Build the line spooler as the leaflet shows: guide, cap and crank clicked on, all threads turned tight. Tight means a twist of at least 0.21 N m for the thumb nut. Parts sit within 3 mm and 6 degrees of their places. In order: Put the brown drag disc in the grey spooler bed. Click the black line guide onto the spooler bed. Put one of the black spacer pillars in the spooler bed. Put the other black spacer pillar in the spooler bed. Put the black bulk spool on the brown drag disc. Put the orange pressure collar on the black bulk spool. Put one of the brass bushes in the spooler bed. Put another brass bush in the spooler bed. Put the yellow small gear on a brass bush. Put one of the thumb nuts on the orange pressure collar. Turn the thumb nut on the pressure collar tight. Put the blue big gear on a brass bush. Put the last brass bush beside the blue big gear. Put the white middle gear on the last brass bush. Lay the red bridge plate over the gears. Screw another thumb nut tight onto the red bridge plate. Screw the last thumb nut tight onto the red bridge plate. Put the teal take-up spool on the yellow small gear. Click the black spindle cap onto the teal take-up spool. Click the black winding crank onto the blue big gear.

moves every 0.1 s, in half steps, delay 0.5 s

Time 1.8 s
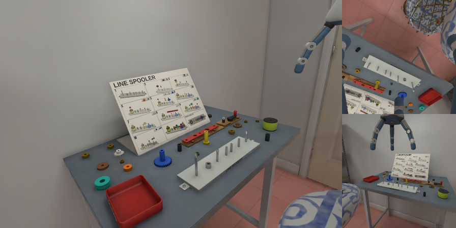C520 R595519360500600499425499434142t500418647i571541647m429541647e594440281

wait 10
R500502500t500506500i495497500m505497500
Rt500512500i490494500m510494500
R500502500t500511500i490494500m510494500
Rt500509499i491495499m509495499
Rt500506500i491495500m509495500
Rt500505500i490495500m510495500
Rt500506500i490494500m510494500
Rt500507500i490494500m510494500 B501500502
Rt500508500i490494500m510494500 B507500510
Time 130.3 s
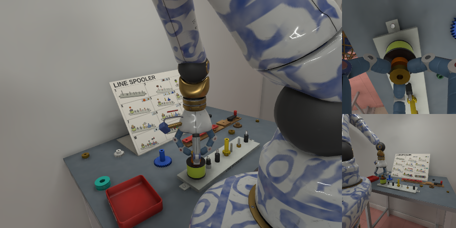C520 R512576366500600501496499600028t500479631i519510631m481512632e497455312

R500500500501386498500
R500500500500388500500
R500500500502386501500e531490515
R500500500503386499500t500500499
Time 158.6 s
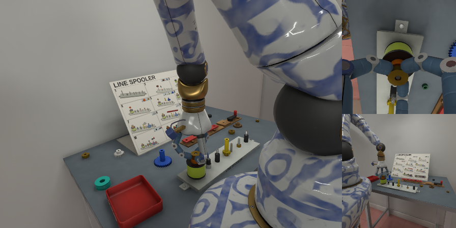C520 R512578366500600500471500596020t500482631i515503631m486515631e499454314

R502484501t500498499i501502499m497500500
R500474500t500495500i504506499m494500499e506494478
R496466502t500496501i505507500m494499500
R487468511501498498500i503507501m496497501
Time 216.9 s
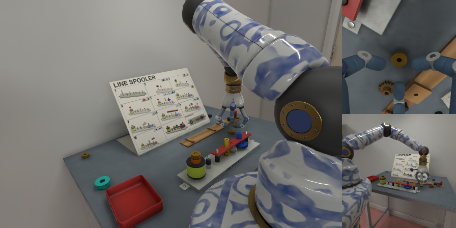C520 R559587436500600500432500574040t500472633i524514632m476514633e520483377

R498538499500494500500t500502500i499499500m501499500
R500522500t500502499i497498499m503498499
Rt500499500i500500501m499500500
R500500500t500499500
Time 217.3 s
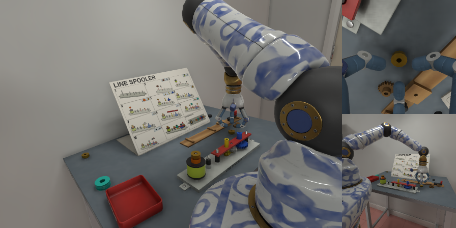C520 R559588436500600500431500572040t500472633i524514633m476514633e520484377

hold
Rt500502500i498499500m502499500
R500500500t500502500i498499499
R500502500t500504499i495497497m505498498
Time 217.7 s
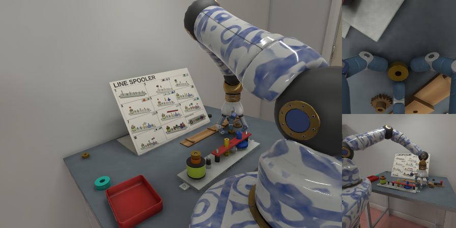C520 R559596436500600500428500569036t500474632i523513632m478513632e521487379

Rt500504500i496498500m503499500
Ri496498501m504498501
Rt500503501i497498501
Rt500498500i501500500m504498500
Rt500497500m504497500
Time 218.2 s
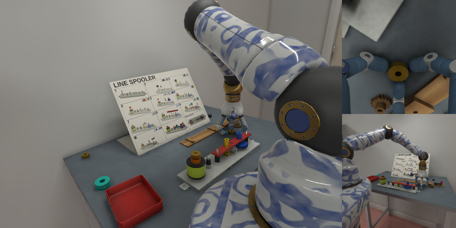C520 R559596436500600500428500569033t500475632i521512632m479512632e521487379

Rt500500499i499499500m501500500
Rt500504499i495497498m503498498
Rt500506498i493496497m504498496
Rt500504499i495497497m504498497
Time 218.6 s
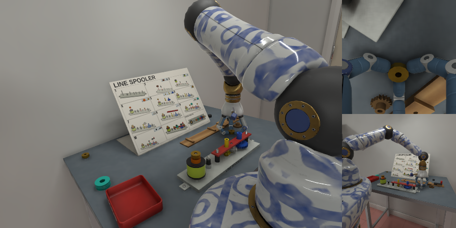C520 R559596436500600500428500569025t500478633i518510633m483510633e521488380

Ri495497497
hold
hold
R502476492t500504498
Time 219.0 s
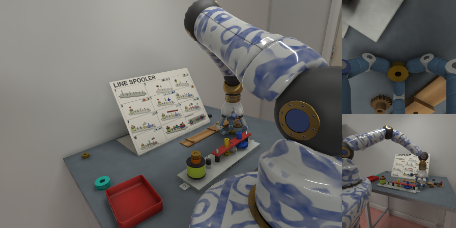C520 R559596436500600500428500569024t500478632i517510633m485509632e521488380

R505450482
R512430459e492444466
R519426435i495497497e493430452
R521428418i494496497m505498498e497424443
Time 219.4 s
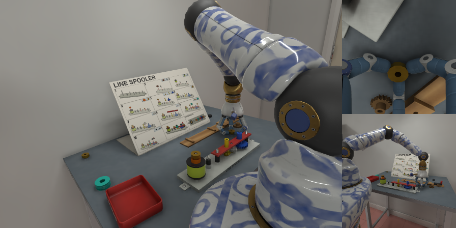C520 R559596436500600500428500569023t500478632i517510632m485509632e521488380

R523438414t500505497i493496496m506497497e503430442
R521466427e505452459
R514492446
R507504472i493495496
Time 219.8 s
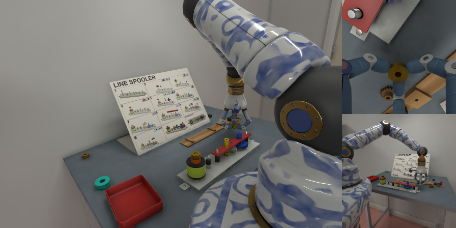C520 R561585430500600501428499569023t500479632i517510632m485509632e520480375

Rt500503498i496497497m504499498
hold
hold
R502502501
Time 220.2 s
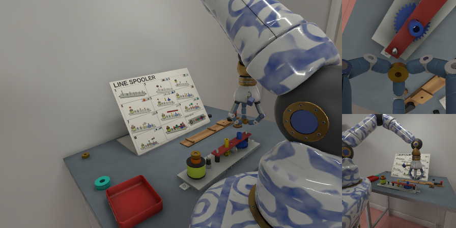C520 R565575414500600501428499569022t500479632i517510632m485509632e520466364

R501506503499502502500
R501510503
R499512502497500501500
R500512500
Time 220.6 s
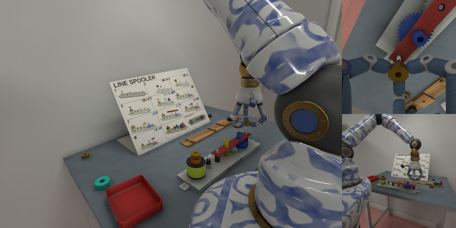C520 R565576411500600500428500569023t500479632i517510632m485509632e521465363

R500510500
R500510500
R500510500
R500510500
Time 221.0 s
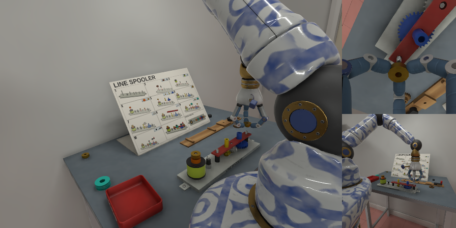C520 R565578412499600500428500570023t500479632i517510632m485509632e521466364

R500506500
R500504500
R500504500
R500504500
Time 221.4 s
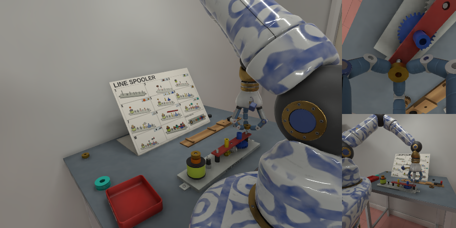C520 R565580412499600499428500570023t500479632i517510632m485509632e521467366

R500504500
R500504500
R500506500
R500506500
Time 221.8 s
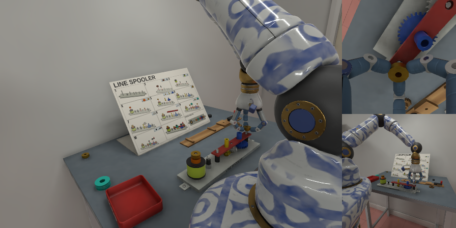C520 R565581412499600499428500570023t500479632i517510632m485509632e521468366

R500506500
hold
hold
Ri494497497
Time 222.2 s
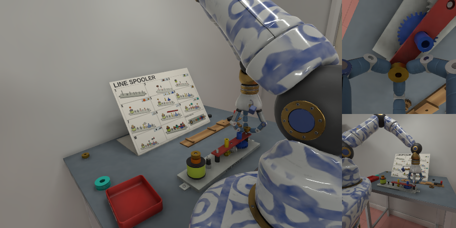C520 R565582412499600499428500570023t500479631i517510632m485509632e522468367

hold
hold
R500500500500502500500
R500500500503510499500t500504498i493496496m504497498
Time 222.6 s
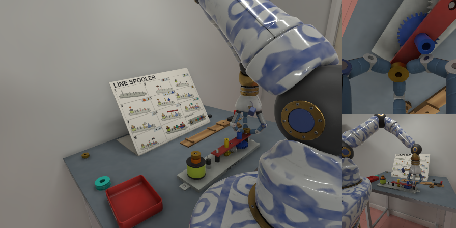C520 R565583412499600499428500570023t500479631i517510632m485509632e522469367

R500500500503546499500e481510501
R498498499500588500500
R497500501497608501500i494496497
R497500501499612502500i494496497e467532506
R498500499500612500500t500505498i494496497m505498497
R498500499500606500500t500504498i495497497m504498498
R497500501499568502500t500501499i499499499m502499499
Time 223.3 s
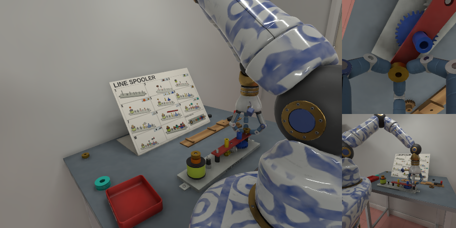C520 R565583412500600500433500574023t500479631i517510632m485509632e520469367

R497500501499518502500t500499500i501500500m501500500
R497500501500458500500t500498500i502501500m499500500e505494498
R497500501501412498500t500498500i502501500m499501500
R499500502501390498500
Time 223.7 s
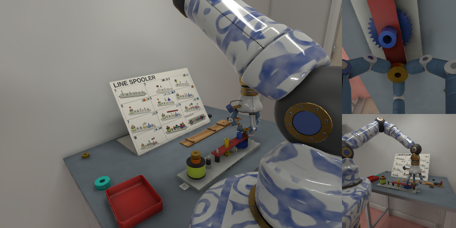C520 R566583412500600500515500599023t500479632i516510632m484509632e513475368

R500500500500382500500m501501499e532470495
R500498500500384500500
R500498500500394500500t500504501i498498501m501499500
R500498500502432501500t500503500i498498499m503498499
